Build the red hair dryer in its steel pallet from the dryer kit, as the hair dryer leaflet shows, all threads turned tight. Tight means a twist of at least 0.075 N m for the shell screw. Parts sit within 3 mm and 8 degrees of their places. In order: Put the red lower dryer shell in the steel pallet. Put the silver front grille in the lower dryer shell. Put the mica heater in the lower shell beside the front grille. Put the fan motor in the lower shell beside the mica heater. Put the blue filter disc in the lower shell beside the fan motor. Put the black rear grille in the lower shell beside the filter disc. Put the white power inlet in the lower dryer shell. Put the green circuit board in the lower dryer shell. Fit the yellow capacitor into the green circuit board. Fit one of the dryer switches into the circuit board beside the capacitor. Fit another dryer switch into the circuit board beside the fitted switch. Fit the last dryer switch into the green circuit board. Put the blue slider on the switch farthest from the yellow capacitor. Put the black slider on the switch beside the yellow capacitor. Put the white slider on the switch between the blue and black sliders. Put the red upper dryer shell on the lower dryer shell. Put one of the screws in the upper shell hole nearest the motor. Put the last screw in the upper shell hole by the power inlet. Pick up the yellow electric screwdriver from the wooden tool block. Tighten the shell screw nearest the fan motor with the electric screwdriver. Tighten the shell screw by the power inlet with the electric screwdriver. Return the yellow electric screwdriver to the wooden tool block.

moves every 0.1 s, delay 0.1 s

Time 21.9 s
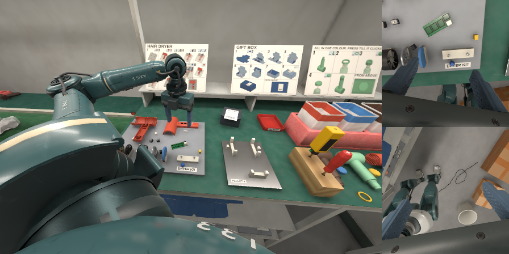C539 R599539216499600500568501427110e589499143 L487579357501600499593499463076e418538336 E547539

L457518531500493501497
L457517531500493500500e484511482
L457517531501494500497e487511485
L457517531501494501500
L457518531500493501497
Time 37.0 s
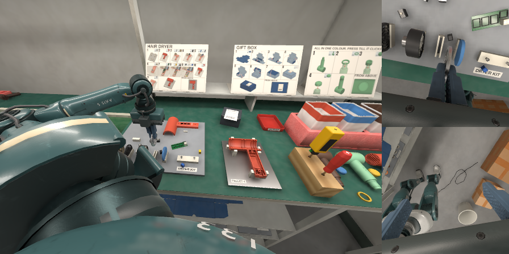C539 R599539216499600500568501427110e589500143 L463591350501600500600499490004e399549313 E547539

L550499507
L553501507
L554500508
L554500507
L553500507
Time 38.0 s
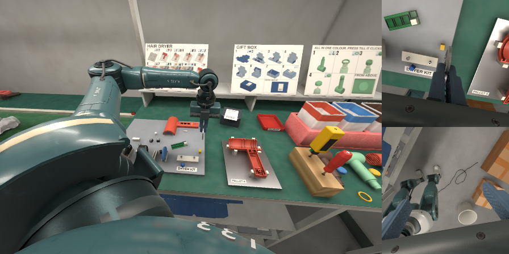C539 R599539216499600500568501427110e589499143 L517589357500600499600500490004e443531348 E547539

L553501508
L549501507
L542502506e543497500
L534507506e535499498
L527514505
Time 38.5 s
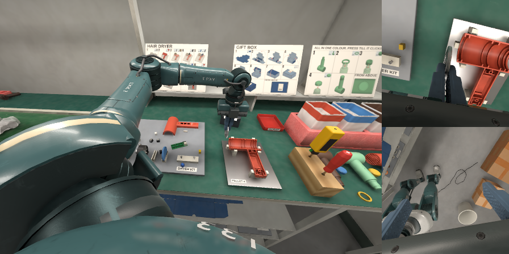C539 R599539216499600500568501427110e589499143 L544590360499600499600501491004e470529351 E547539

L517523503
L508528502
L501528501
L499522500
L500512500
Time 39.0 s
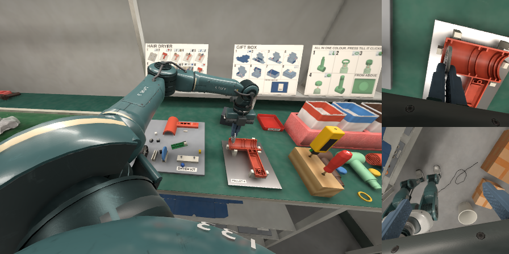C539 R599539216499600500568501427110e589499143 L552601361500600499600500491004e479533351 E547539

L500504500
hold
hold
L500505499499501499500
L500510499
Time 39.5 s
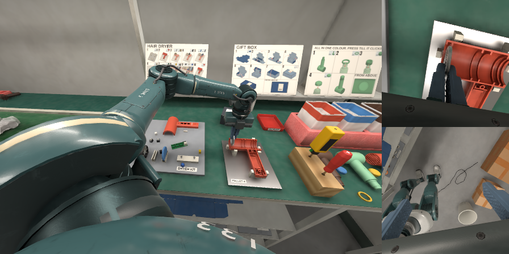C539 R599539216499600500568501427110e589499143 L552604361500600499600500491004e479535351 E547539

L499513500
L500512500
L500510500
L500507500
L500503500
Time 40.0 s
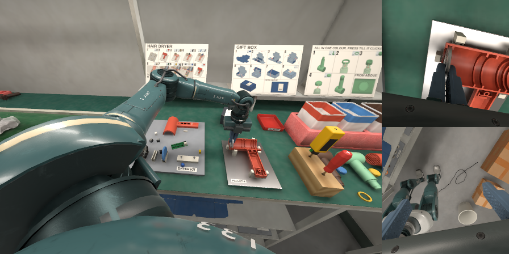C539 R599539216499600500568501427110e589499143 L552610361501600499600499490004e479538351 E547539

L500501500
hold
hold
L500501500500500500510
L500501500500500500509
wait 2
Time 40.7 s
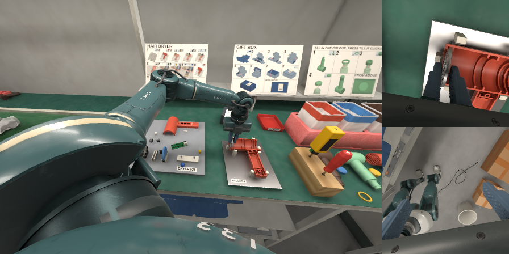C539 R599539216499600500568501427110e589499143 L552611361501600499600499490013e479538351 E547539

L500494500
L500484500
L500480500
L500484500
L495486500500499500500
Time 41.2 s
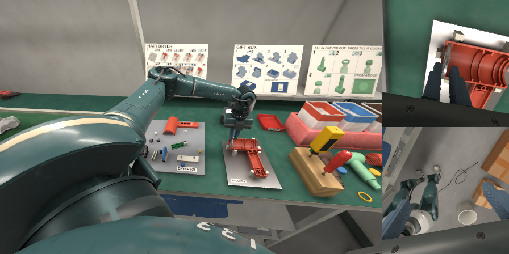C539 R599539216499600500568501427110e589499143 L552605361501600499599499490013e478536351 E547539

L488483499500497500500
L476484498500494500505
L465489498500490500500e466492502
L455496498500486500510e455493500
L450499497500483501500e450497497
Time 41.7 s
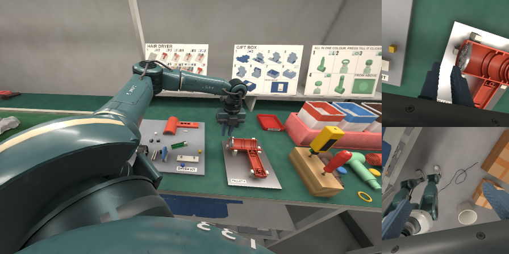C539 R599539216499600500568501427110e589499143 L540598360501600499600499501022e468532352 E547539

L446500497499482501506
L445500497499482501500
L446499497500482501505
L446500496500482501500
L445500496500482501505
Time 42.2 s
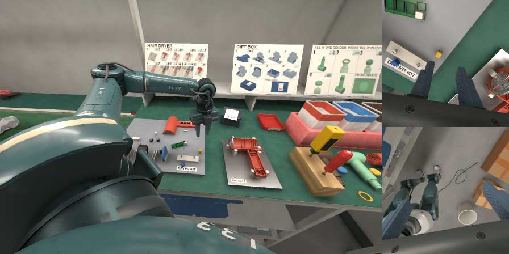C539 R599538216499600500568501427110e589499143 L512598359501600500594499534034e440533348 E547539

L445500497500482501500
L446499497500483500505
L446500497499483500500
L446500497499482501505
L445500497500482501500
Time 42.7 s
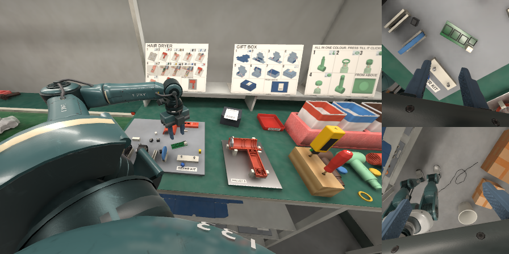C539 R599538216499600500568501427110e589499143 L483598357502600499579499562048e414541333 E547539

L445500496500482501505
L446500496500482501500
L445500497500482501505e476515456
L445500497500482501500e481516457
L446500497500482501506
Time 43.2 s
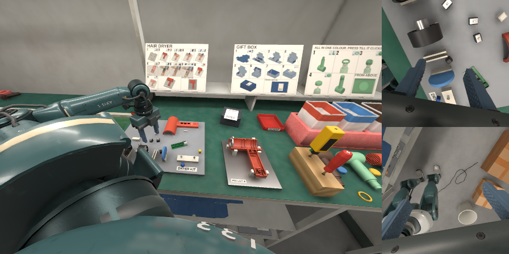C539 R599539216499600500568501427110e589500143 L454598356501600500554500584059e397549310 E547539

L445500497500482501500
L446500497500482501505
L447500497500483501500e491493468
L450501497500484501503
L456501497500486500500
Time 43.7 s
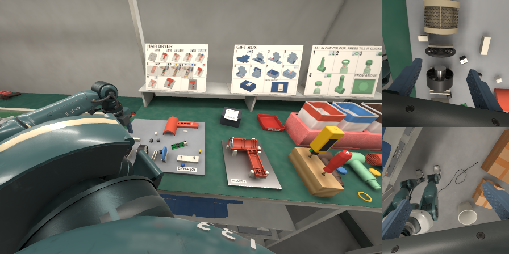C539 R599539216499600500568501427110e589499143 L425598354500600500525500597073e390551290 E547539

L465507498500489500500
L473516499500493501500
L483522499500496501500e500506492
L492522499e501508496
L498517500
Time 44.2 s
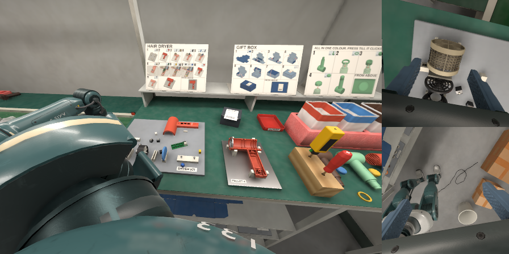C539 R599539216499600500568501427110e589499143 L411606353501600500510500600073e389551282 E547539

hold
hold
hold
hold
L501507500
L501515499
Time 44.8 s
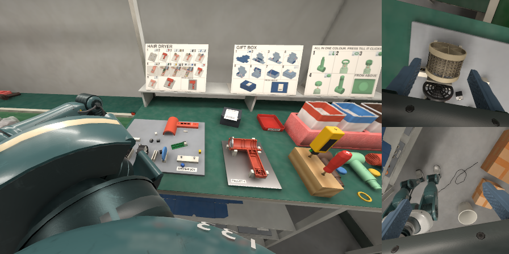C539 R599539216499600500568501427110e589499143 L411609353500600500510500600073e389553281 E547539

L501519499
L500517500
L500510501
Le501505500
hold
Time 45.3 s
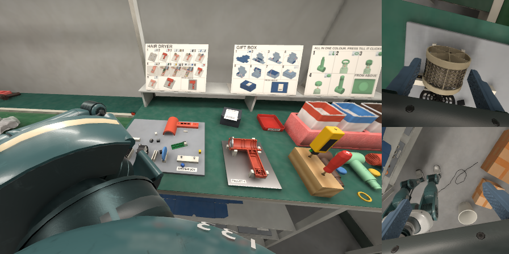C539 R599539216499600500568501427110e589499143 L411616353500600500510500600073e389553282 E547539

L500500499
hold
L500500500500500500460
L500500500500500500460
L500500500500500500460
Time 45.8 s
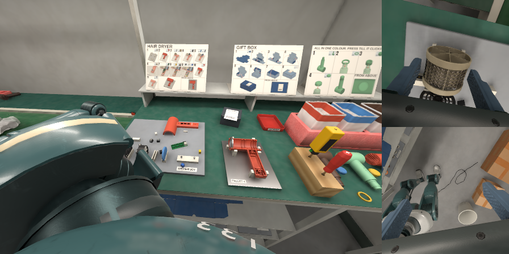C539 R599539216499600500568501427110e589500143 L411616353500600500510500600068e389555281 E547539

L500500500500500500490
L500500500500500500490
L500500500500500500490
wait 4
L500488500
L500476500
L500464500e499493501
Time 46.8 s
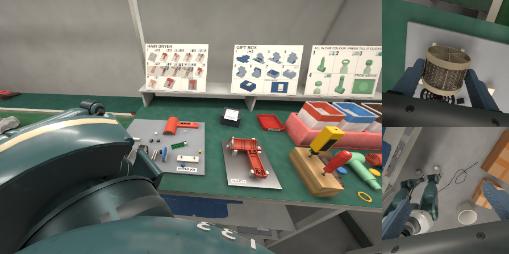C539 R599539216499600500568501427110e589500143 L411613353500600500510500600063e389554281 E547539

L501458500e499494501
L503457501e498488502
L508461501e498479506
L519469501e499480510
L530478502e500480514
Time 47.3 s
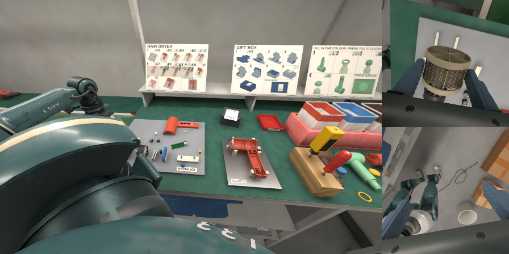C539 R599539216499600500568501427110e589500143 L413593353500600500510500600063e388548282 E547539

L541489503e501483518
L549497503
L553500503
L555501503
L556500503
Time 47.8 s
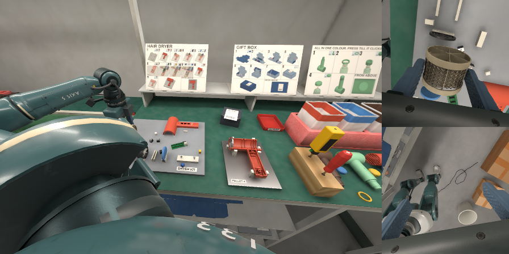C539 R599539216499600500568501427110e589499143 L437588354500600500510500600063e390540294 E547539

L555500503e515500541
L555500503e519501543
L556500504e525501545
L556500504
L555500503
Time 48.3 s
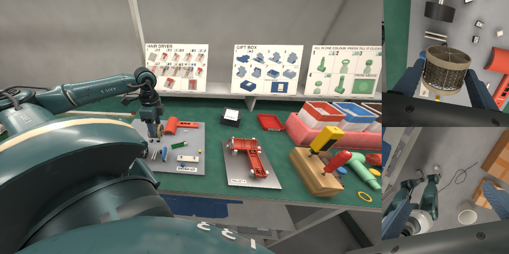C539 R599539216499600500568501427110e589499143 L467588356500600499510501600063e400540317 E547539

L556500503
L556500503501500499500
L556500503
L555500503
L555500503e549499529
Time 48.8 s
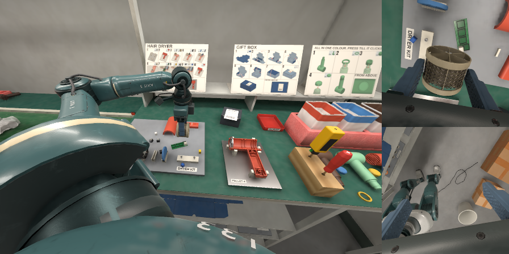C539 R599539216499600500568501427110e589499143 L496588357500600500510500600063e420539338 E547539

Re500499500 L556501503e551497524
L556500503
L555500503
L555500503
L555501503
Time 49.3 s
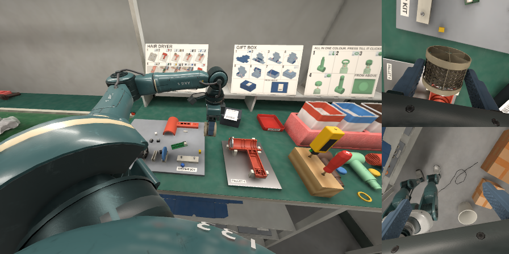C539 R599539216499600500568501427110e589499143 L525588359500600500510500600063e448539350 E547539

L555500503
L553500503
L547501503
L538505503
L529513503
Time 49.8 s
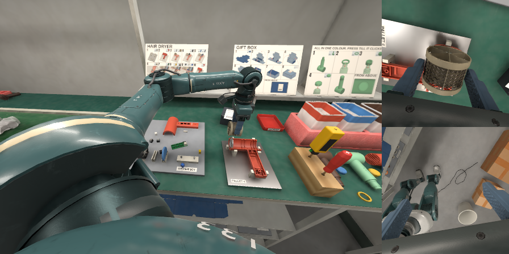C539 R599539216499600500568501427110e589499143 L552589360500600500510500600063e476540351 E547539

L520522502
L510529501
L503532501
L500529500e500510499
L500523500e499507499
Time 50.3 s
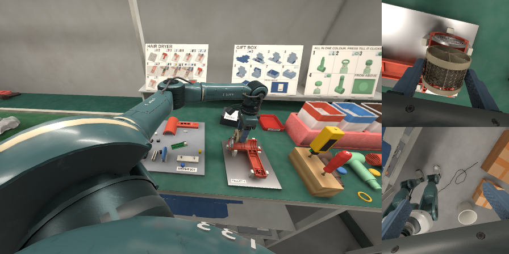C539 R599539216499600500568501427110e589499143 L560602361501600500510500600063e485545349 E547539

L500513500e501502500
Le500502500
hold
hold
L499505500500499500500
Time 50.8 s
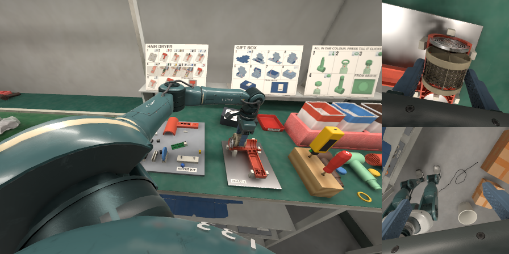C539 R599539216499600500568501427110e589499143 L560607361501600500510500600063e485547349 E547539

L499510500
L499513500500499500500
L500513500
L500510500
L500506500
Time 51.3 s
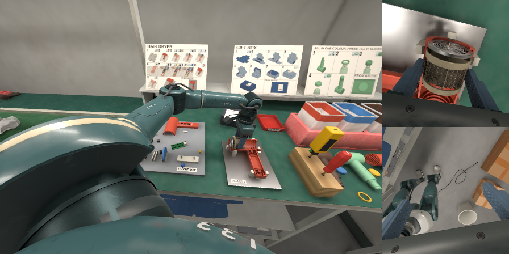C539 R599539216499600500568501427110e589500143 L560612361501600500508500600063e485549349 E547539

L500503500
hold
hold
L500501500500500500510
L500501500500500500509
hold
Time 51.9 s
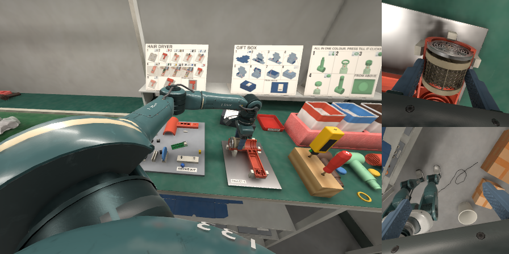C539 R599539216499600500568501427110e589500143 L560613361501600500508500600068e486550349 E547539

hold
L500494500
L500483500
L500477500
L500479500
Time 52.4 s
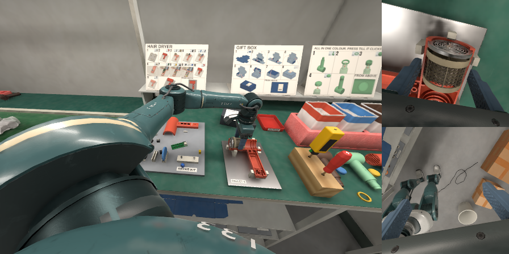C539 R599539216499600500568501427110e589500143 L560610361501600500508500600072e485548349 E547539

L497482500
L493482499
L483484498
L470488497
L459492497
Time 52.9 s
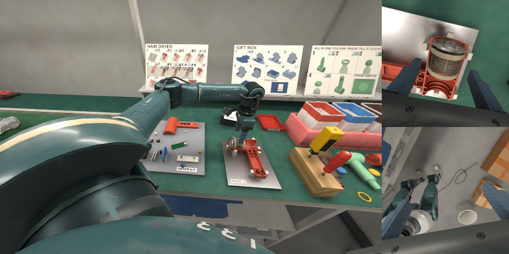C539 R599539216499600500568501427110e589500143 L556600360501600500508500600072e481544350 E547539

L451497496
L446499495
L444500494
L445500494
L445501495
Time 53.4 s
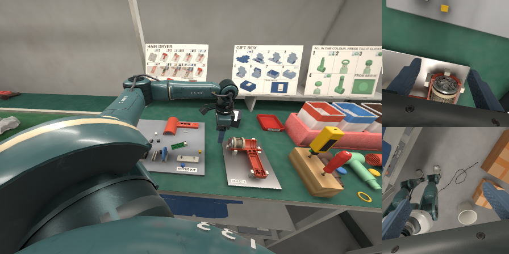C539 R599539216499600500568501427110e589500143 L531598358501600501508499600072e455543351 E547539

L445500495
L444500495
L445500494
L445500494
L445500495499501501500
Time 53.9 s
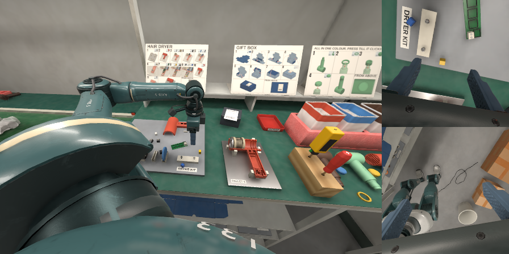C539 R599539216499600500568501427110e589500143 L502598355501600501508499600072e427541342 E547539

L446500495
L446500495e458497461
L445500494500500501500e461499457
L445499494500500501503
L445499495
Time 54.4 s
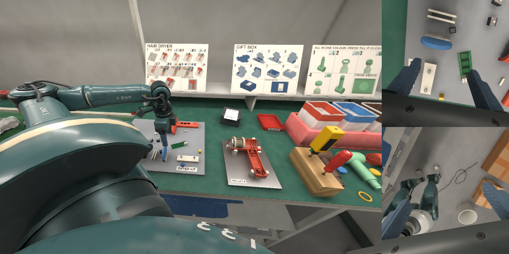C539 R599539216499600500568501427110e589499143 L473598353501600500509500600072e404538322 E547539

L450501495
L457503496
L466509497e488500471
L475517498
L484522499
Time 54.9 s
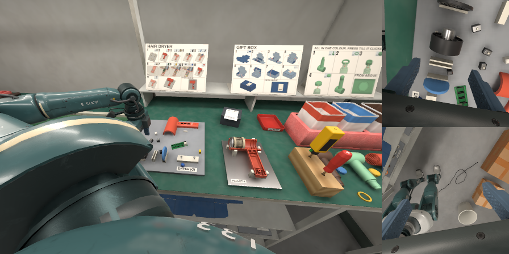C539 R599539216499600500568501427110e589499143 L448600350500600500509500600075e392536301 E547539

L492523499
L498518500
hold
hold
hold
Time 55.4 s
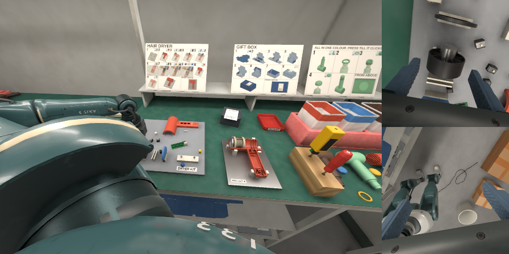C539 R599539216499600500568501427110e589499143 L444609350500600500509500600075e392536299 E547539

hold
L501507500500500499500
L502514500
L502517500
L501516501e502504506
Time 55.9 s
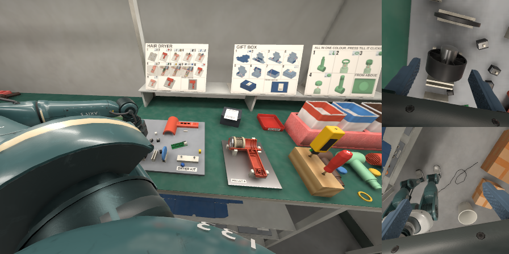C539 R599539216499600500568501427110e589499143 L445612350501600500509500600075e392536300 E547539

L500510500
hold
hold
L500500500500500500460
L500500500500500500460
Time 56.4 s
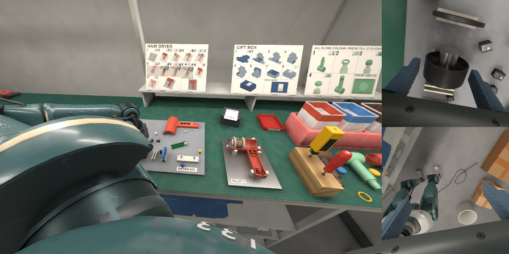C539 R599539216499600500568501427110e589499143 L445616350501600500509500600074e392537301 E547539

L500500500500500500460
L500500500500500500490
L500500500500500500490
L500500500500500500490
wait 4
L500488500
L500475500
L500463500
